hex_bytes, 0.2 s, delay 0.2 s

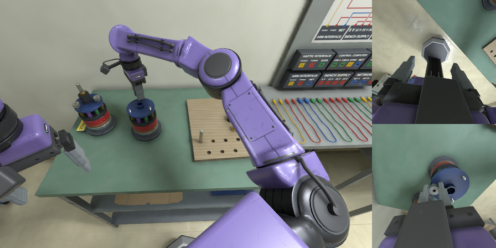R -191 417 528, 0 100 0, 55 0 -84, 24. L -239 285 120, 0 100 0, 82 0 57, 94. Base. Head -34 49. Camera 591, 0 75 66, 100 0 0

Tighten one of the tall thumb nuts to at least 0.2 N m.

8008008007FD80025B948800800800800800800000800800800800800
